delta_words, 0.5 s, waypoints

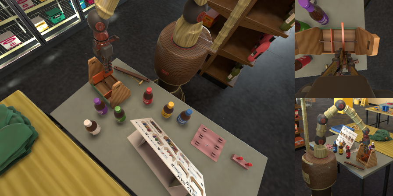R -195 633 499, -6 100 -8, -73 1 68, 5. Base. Camera 812, 6 89 44, 100 -6 0

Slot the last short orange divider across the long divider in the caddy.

R left 4 down 42 cw 2 close 5 B500500500
